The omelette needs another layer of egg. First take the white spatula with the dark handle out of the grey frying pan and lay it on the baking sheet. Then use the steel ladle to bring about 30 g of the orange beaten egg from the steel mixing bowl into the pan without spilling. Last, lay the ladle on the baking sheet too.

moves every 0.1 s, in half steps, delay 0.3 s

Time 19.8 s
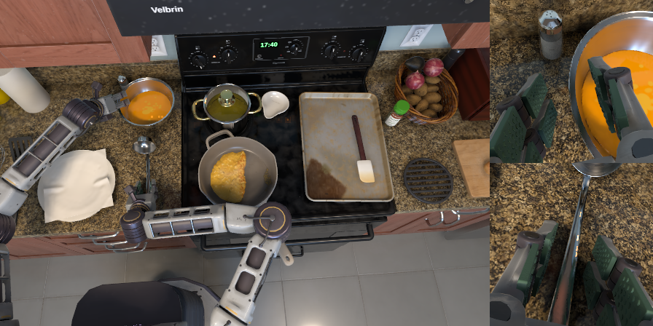C568 R417788341489568573599501514040e522737298 L387772421517571568595471507046e326735294

L499498497502500501469
hold
hold
hold
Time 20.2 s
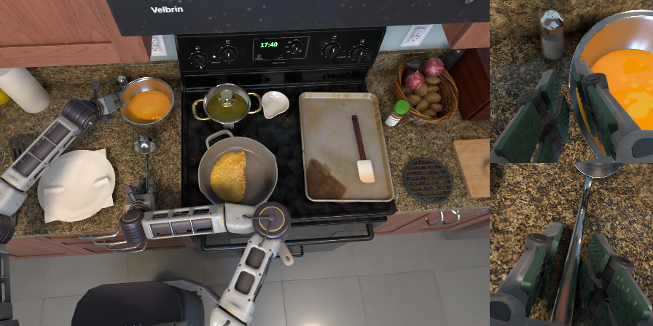C568 R416788341489567573599501514018e522737298 L387771421517571569595471506009e326735294

hold
R506482499
R506460499498502499500
R500428500498502503500e509470496 L499502497
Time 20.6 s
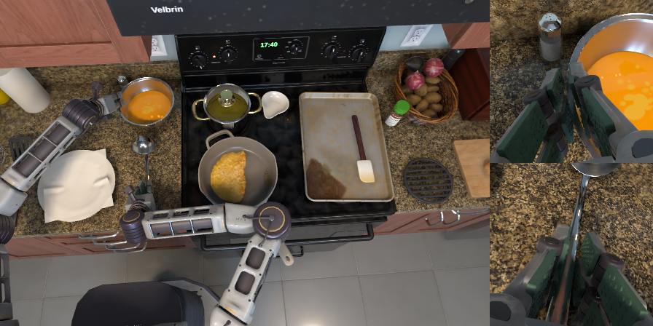C568 R416788341489567573599501514015e522737298 L387771421518570569595470506009e326735294

R499410497499502509500e510462492
R504390498498502518500e527466484 Le514498504
R507384497493504526500e538474477 L499504494499500502500
R510374499489506536500e541474472 L501504484
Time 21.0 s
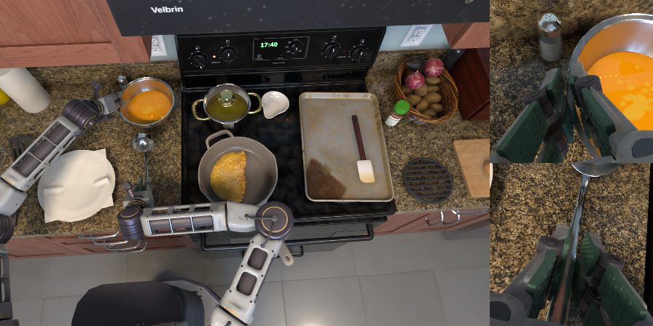C568 R417776341488569572599503513015e524731297 L387771421518570569595470506009e326735294

R511380497483508542500 L505504470
R512382496477510547500 L509504456
R515392495474510550500 L513502445
R515406498469512549500 L513504437
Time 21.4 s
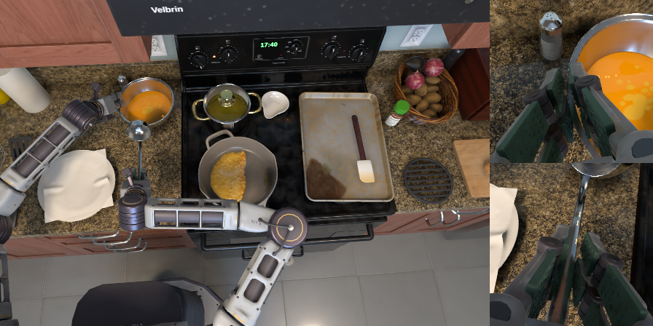C568 R419752340474571566596528508015e532726291 L387771419517570570595469508009e323734293

R515418498464512546500 L516504430
R515434498459514543500 L516504425e467494484
R515446495457514539500 L517504424e468492483
R515460495454514535500 L519504425
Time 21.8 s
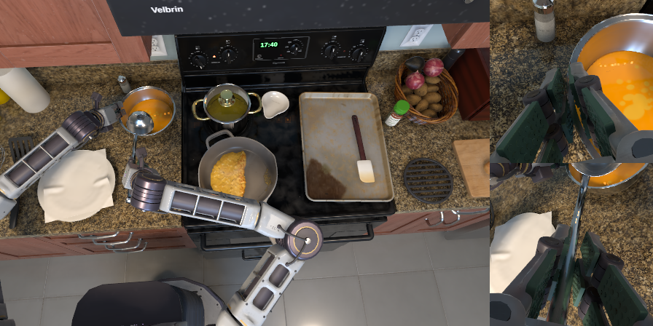C568 R422732340454572551580559489015e539726286 L390771407517570569595470507009e315734289

R517468496452514531500 L520504423
R517478496451516526500e504508498 L522504424
R515482495450520523500e500504500 L522504424
R513488494449524517500e499504502 L522504424
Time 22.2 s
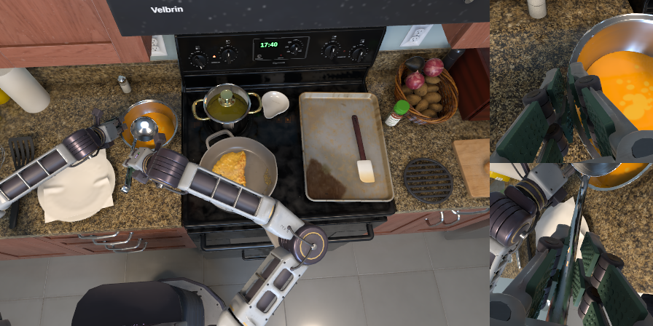C568 R425723339439573531560568459015e541729284 L393771392517570569595469507009e307732285

R515490495449526513500e499502502 L523504425
R513494494451526510500 L526504424
R513496494457524508500 L526504424
R512498496464520505500 L526504424e492498495
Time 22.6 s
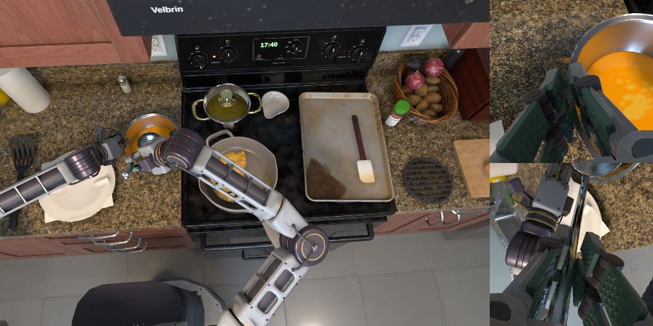C568 R429720338432572513542553426015e542729284 L397771377517570569595469507009e303732282

R509498496469518504500 L525504426e498494496
R505496496479514503500 L526506429e498496499
R502500497487508501500 L525506433e502500501
R501488498494504501500 L523502441
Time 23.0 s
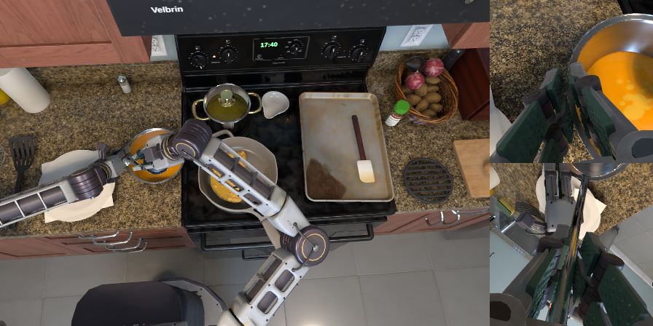C568 R431720338430571503526530408015e542729284 L402771362517570569595469508009e301731280

L517506450
L513504461
L509506470
L504506482
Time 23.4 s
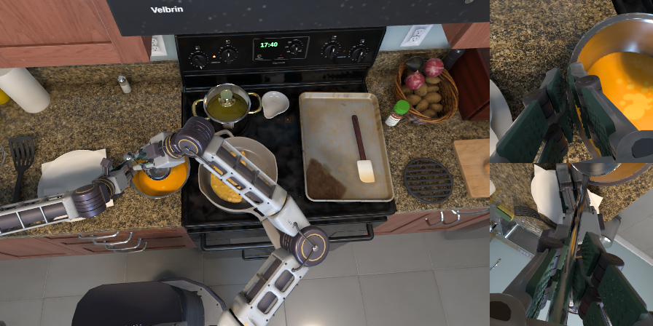C568 R432720338430571501522524405015e542729284 L406771351517570569595469507009e301730280

R499498497
hold
hold
R499516497
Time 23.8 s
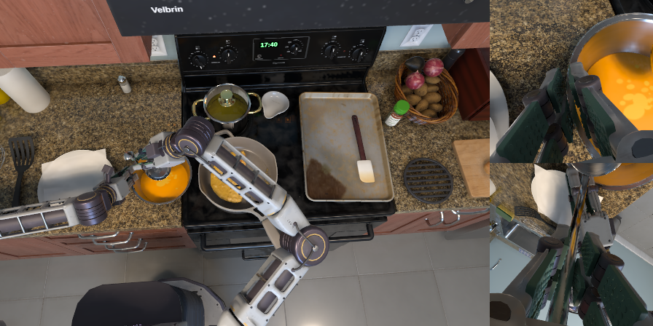C568 R432720338430571501522524405015e542729284 L408771347517570569595469507009e301730280

R499536497
R501550498
R501552498
R499554497
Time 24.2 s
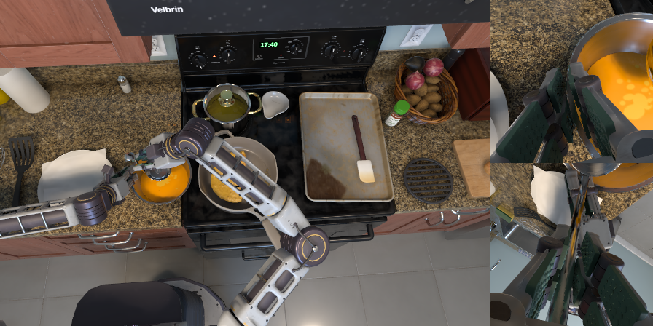C568 R432724338430571502522524406015e543731283 L407771347517570569595469507009e301730280

R499552497
R500550496
R500548496
R499544497
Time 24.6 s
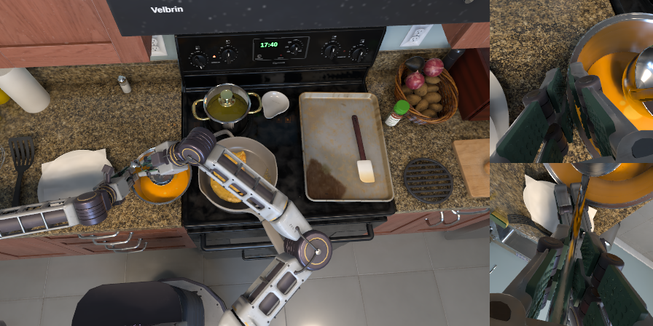C568 R432736338429571502522524405015e546736281 L408771347517570569595469507009e301730280

R499536497
R499518497
R499504497
hold
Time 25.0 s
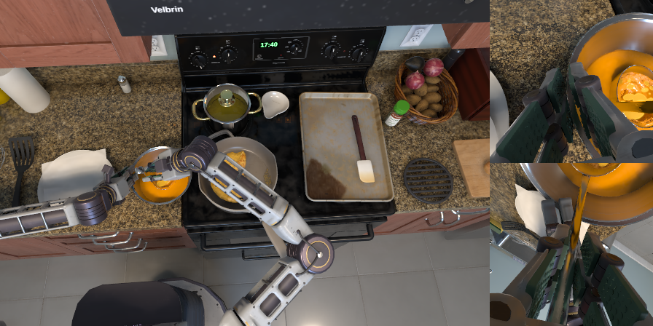C568 R432746338429571502522524406015e547739279 L408771347517570569595469507009e301730280

hold
hold
hold
R499468497
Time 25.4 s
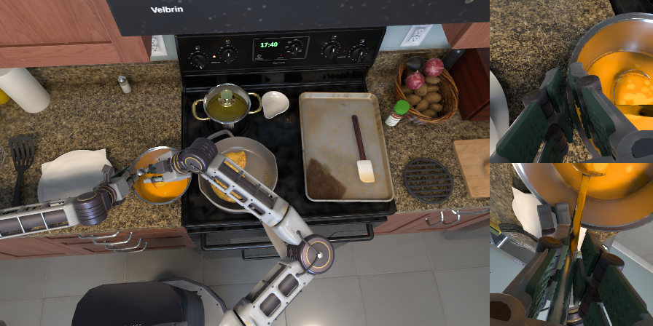C568 R432747338430571501522524405015e548740279 L408771347517570569595469507009e301730280

R498438499
R498416499
R498416496
R499430497
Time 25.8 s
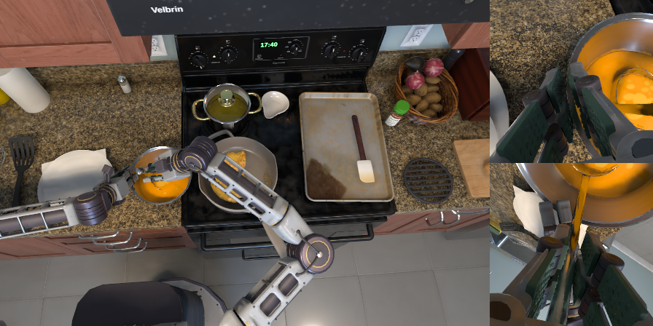C568 R432741338430571501522523405015e546738280 L408771347517570569595469507009e301730280

R499454497
R500472500
R499482497
R499484497502500501500
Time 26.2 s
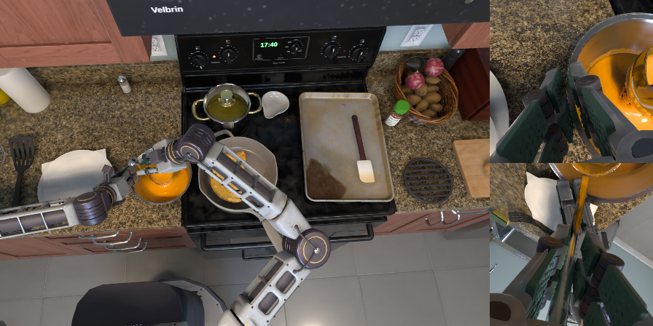C568 R432728338430571501522524405015e543733283 L407771347517570569595469507009e301730280

R499484497
R499484497
R499486497
R499486497
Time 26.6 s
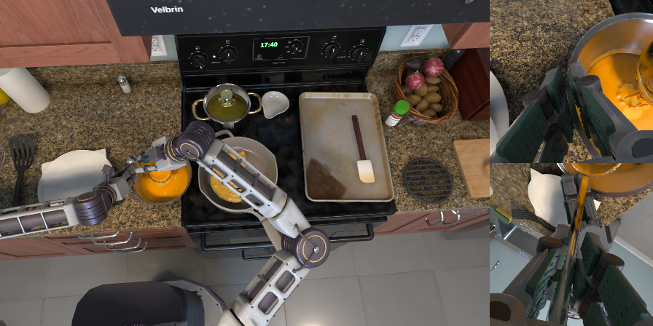C568 R432725338429571502522524406015e543732283 L408771347517570569595469507009e301730280

R501484498
R517480499
R545478500
R606478505e545500455
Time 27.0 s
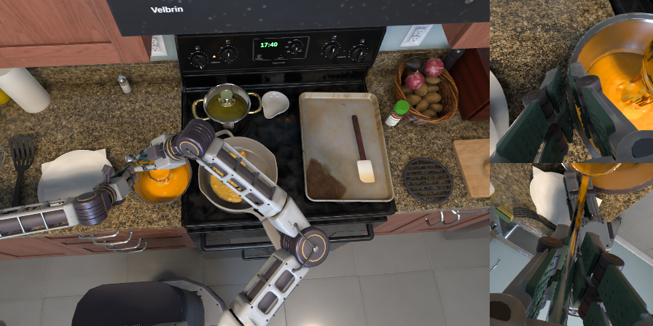C568 R432722338429571502522524406015e542731284 L408771347517570569595469507009e301730280

R664482509
R710486511
R726496512
R691502509 L501504494
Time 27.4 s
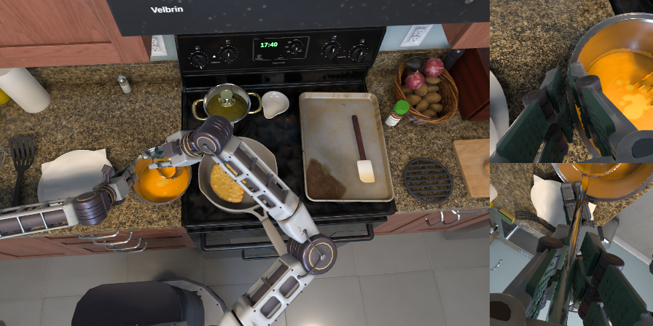C568 R452718339429571502522524406015e551731274 L407771347518570569595469507009e301730280

R629508505
R569510503
R531510500
R514508492504496500500
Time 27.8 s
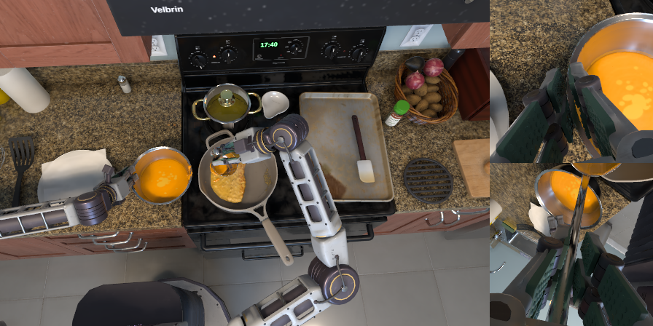C568 R492719341429570502522525406015e560733260 L408771347517571569595470507009e301730280

R510506485511492502500
R513508475519486503500
R517514466528480504500
R523520456539474506500
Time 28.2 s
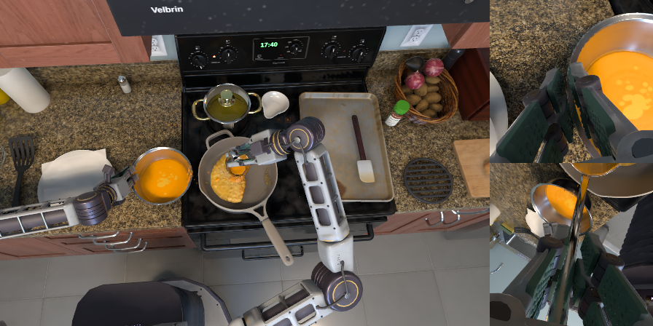C568 R497721340429570502524528407015e562734257 L408771347518571568595470507009e301730280

R530526448546468505500
R532530449551468506500
R530532453551468506500
R528536459550470503500
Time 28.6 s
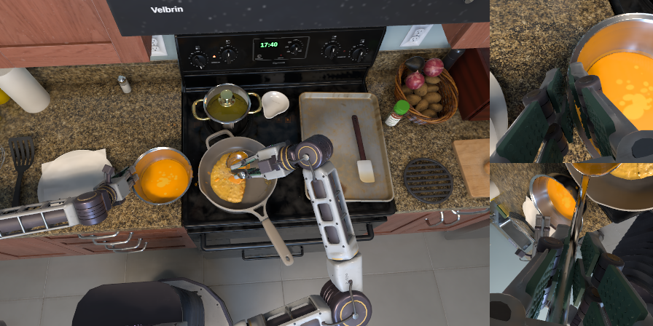C568 R502726332425566507539553424015e568735241 L408771347518571569595470507009e301730280

R530540464549472500500e507494429
R529542469549472500500
R529542476549472500500
R528546482552474500500
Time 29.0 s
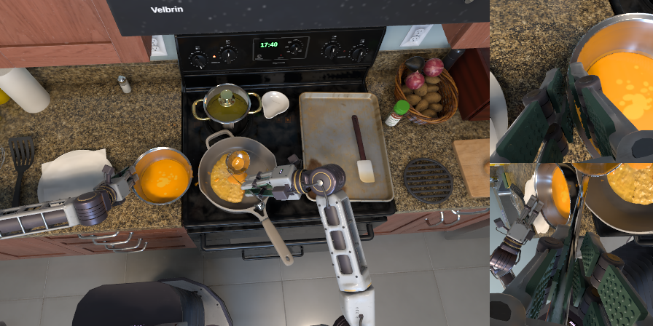C568 R508735323420559513549576458015e570732221 L408771347518571569595469507009e301731280

R525548487553476498500
R524548492554478496500
R524546499555478495500
R523546505555478495500e500512486
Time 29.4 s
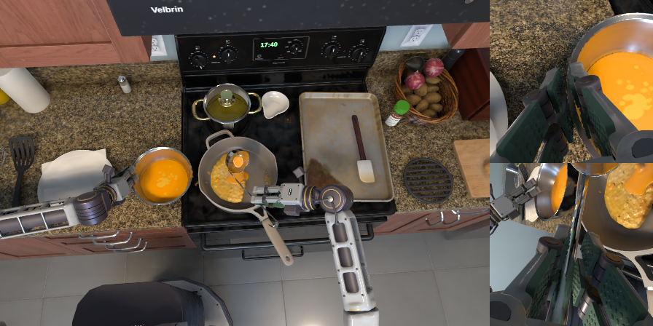C568 R514745320417552519553585500015e570732209 L408771347518571569595470507009e301731280

R521544511556480493500e500516496
R520542517558482494500e501516506
R519538519556482493500
R514530518549486493500
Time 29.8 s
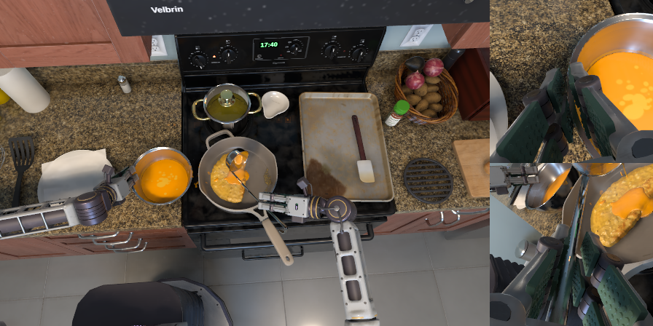C568 R519756321415545526552575541015e569734205 L408771347518571568595470507009e301730280

R509522515538490493500
R505516510527492495500
R501508506518496497500
R502500501510498499500
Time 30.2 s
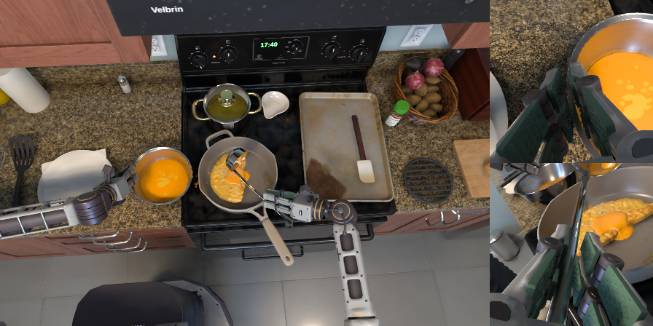C568 R523763325413539531549553570015e570736206 L408771347518571568595470507009e301731280

R501496498
hold
hold
hold
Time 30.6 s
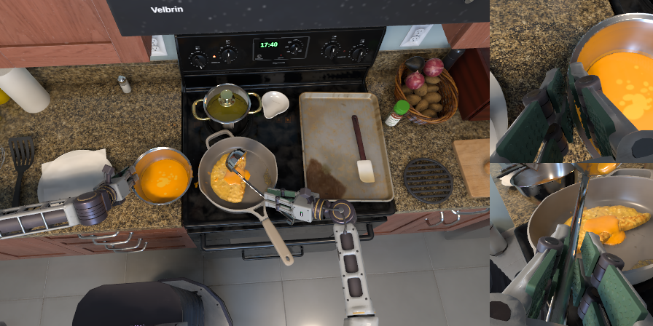C568 R524765326413537532547546575015e570736207 L408771347518571569595469507009e301731280

hold
R495496497
hold
hold
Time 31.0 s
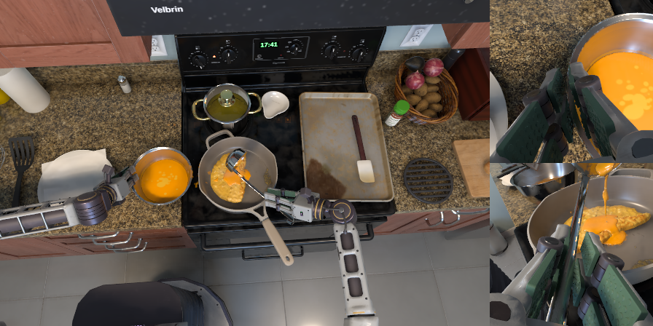C568 R524765326413537532547546575015e570736207 L408771347518571568595469507009e301731280

hold
hold
hold
hold
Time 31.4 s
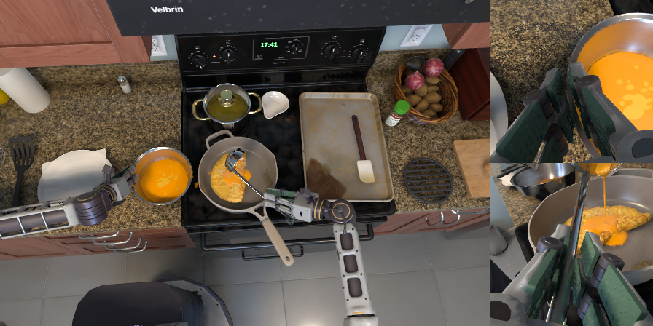C568 R523765326413537532547546575015e570736207 L408771347518571568595469507009e301731280

hold
hold
hold
hold
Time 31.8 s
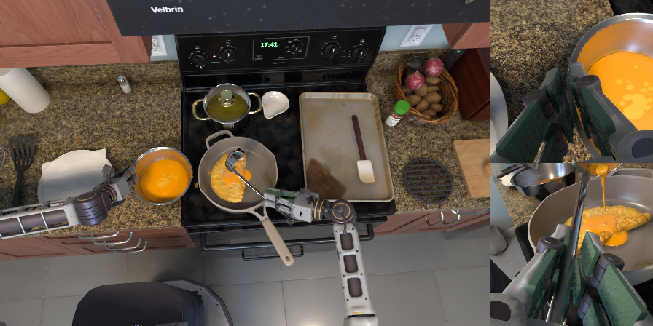C568 R523765326413537532547546575015e570736207 L408771347518571568595469507009e301731280

hold
hold
hold
hold
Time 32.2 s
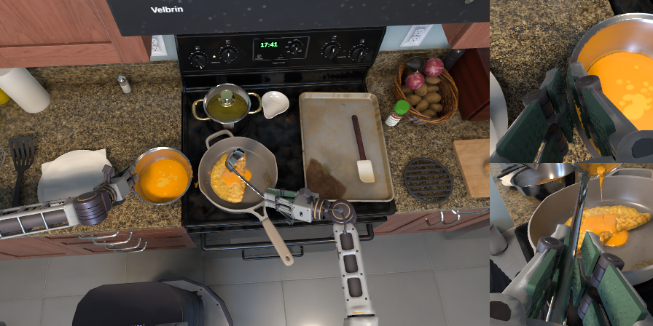C568 R523765326413537532547546575015e570736207 L408771347518571568595469507009e301731280

hold
hold
hold
hold
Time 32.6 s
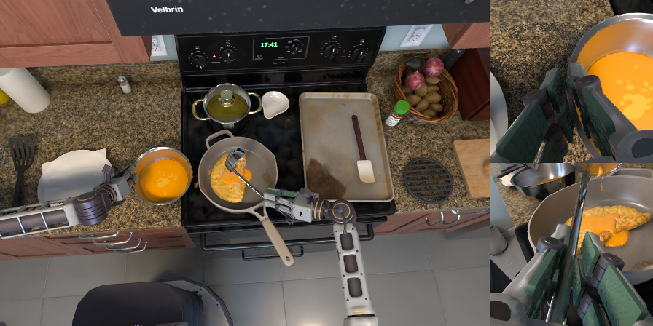C568 R523765326413537532547546575015e570736207 L408771347518571568595469507009e301731280

hold
hold
hold
hold
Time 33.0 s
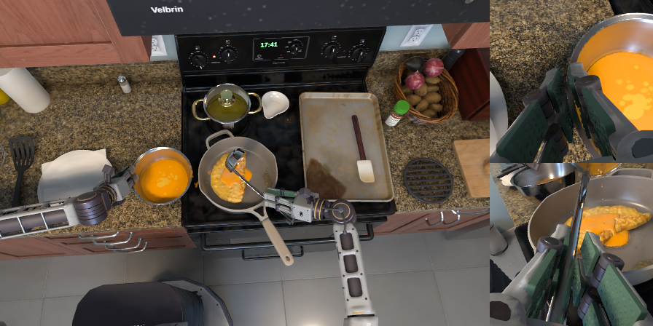C568 R523765326413537532547546575015e570736207 L408771347518571568595469507009e301731280

hold
hold
hold
hold
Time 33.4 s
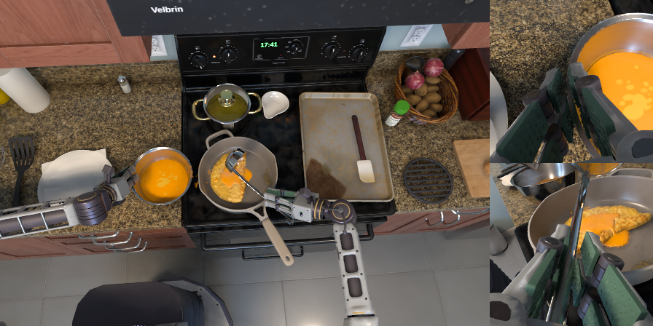C568 R523765326413537532547546575015e570736207 L408771347518571568595469507009e301731280

hold
hold
hold
hold
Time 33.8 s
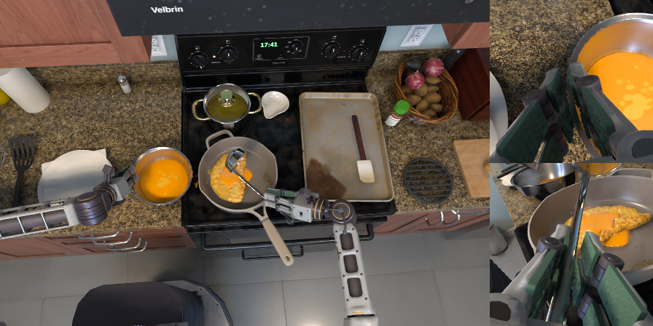C568 R523765326413537532547546575015e570736207 L408771347518571568595469507009e301731280

hold
hold
hold
hold
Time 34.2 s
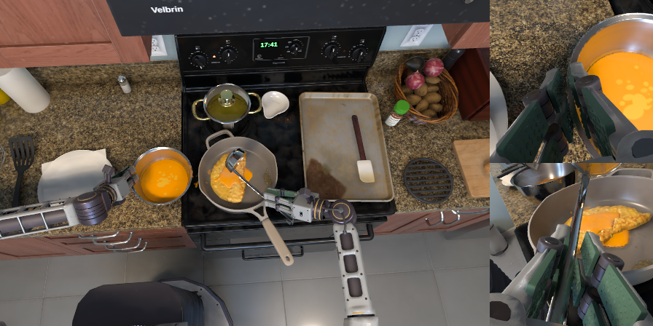C568 R523765326413537532547546575015e570736207 L408771347518571568595469507009e301731280

hold
hold
hold
hold
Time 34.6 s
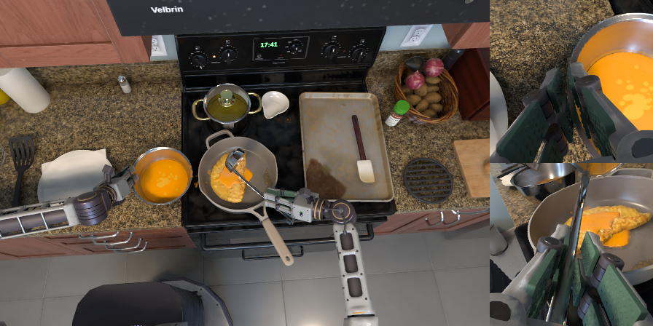C568 R523765326413537532547546575015e570736207 L408771347518571568595469507009e301731280

hold
hold
hold
hold
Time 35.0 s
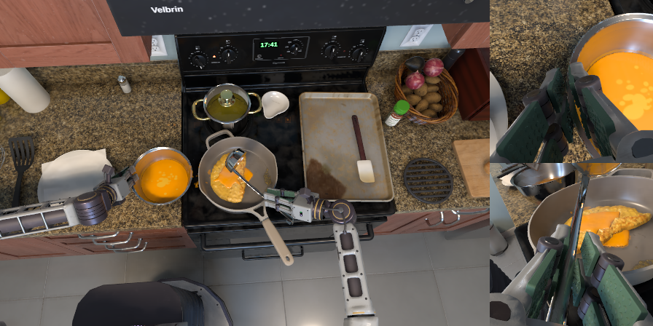C568 R523765326413537532547546575015e570736207 L408771347518571568595469507009e301731280

hold
hold
hold
hold
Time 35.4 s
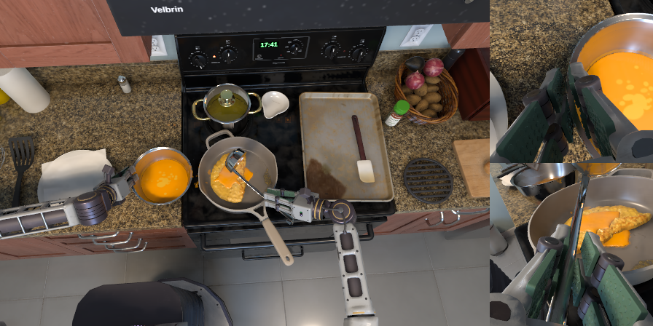C568 R523765326413537532547546575015e570736207 L408771347518571568595469507009e301731280

hold
hold
hold
hold
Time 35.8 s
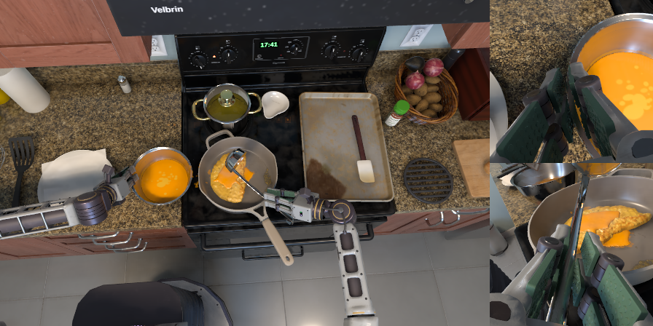C568 R523765326413537532547546575015e570736207 L408771347518571568595469507009e301731280

hold
hold
hold
hold
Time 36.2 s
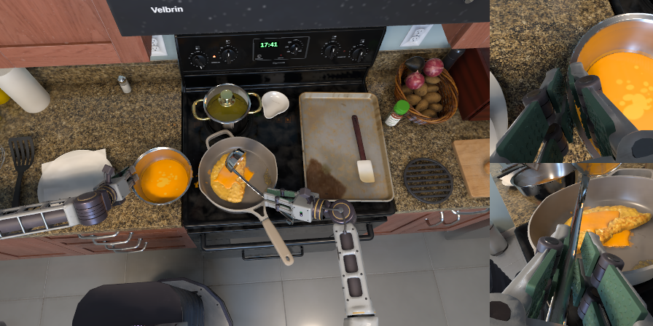C568 R523765326413537532547546575015e570736207 L408771347518571568595469507009e301731280

hold
hold
hold
hold
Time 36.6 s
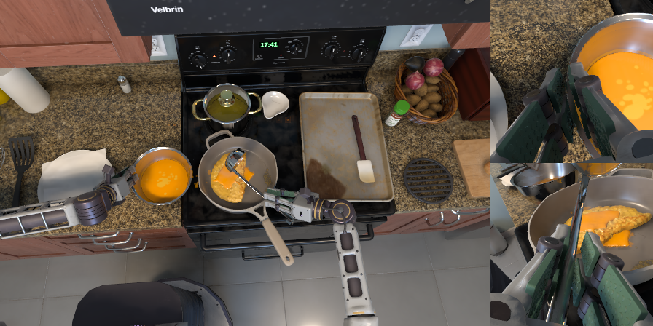C568 R523765326413537532547546575015e570736207 L408771347518571568595469507009e301731280

hold
hold
hold
hold
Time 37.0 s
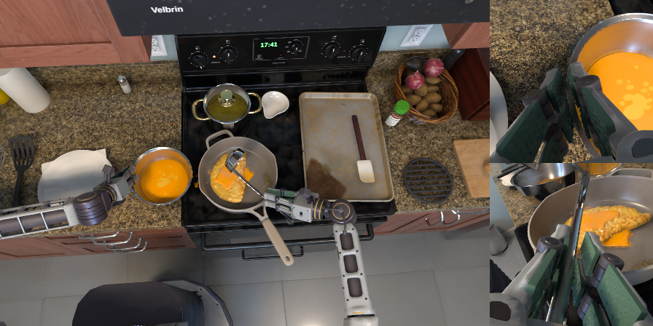C568 R523765326413537532547546575015e570736207 L408771347518571568595469507009e301731280

hold
hold
hold
hold
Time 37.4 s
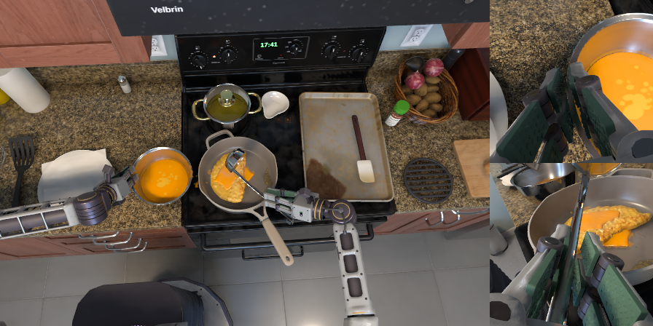C568 R523765326413537532547546575015e570736207 L408771347518571568595469507009e301731280

hold
hold
hold
hold
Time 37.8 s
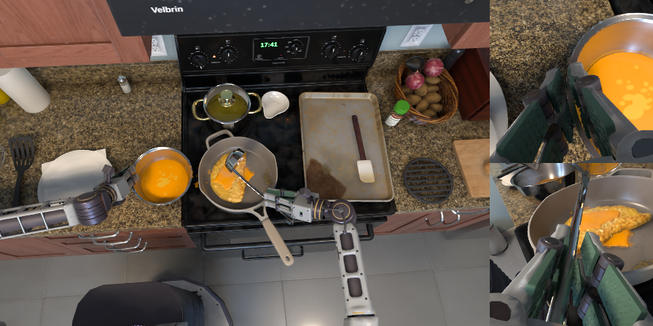C568 R523765326413537532547546575015e570736207 L408771347518571568595469507009e301731280

hold
hold
hold
R501494498 L498504499
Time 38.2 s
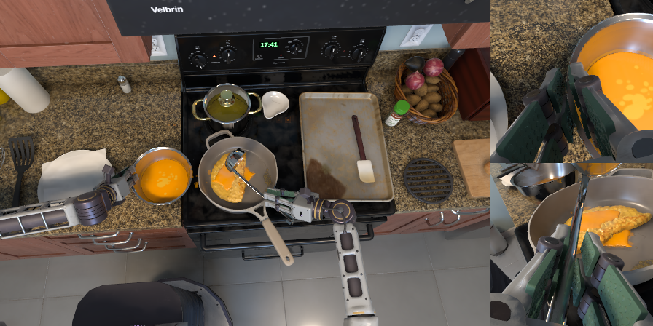C568 R523765326413537532547546575015e570736207 L408771347518571568595469507009e301731280

R517490503501506498500 L495502508
R538488507501512494500 L489498521
R563484513500520488500 L481498538
R578478518499526483500 L478498550
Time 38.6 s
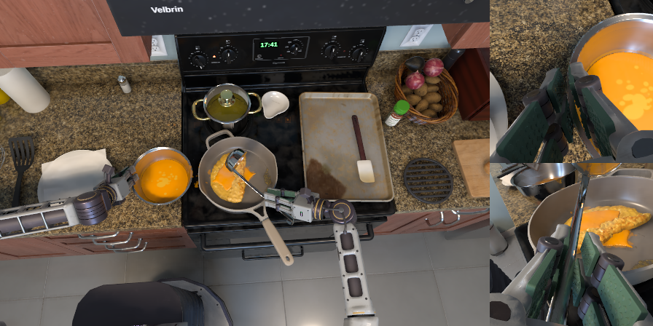C568 R525764327414538533549546574015e570736207 L408771348518571568595470506009e300731280

R589476528498530480500e501498494 L475498558e510494506
R591478539499534478500 L473498561
R586478554500536477500 L470496566
R577482565500538477500 L471498569
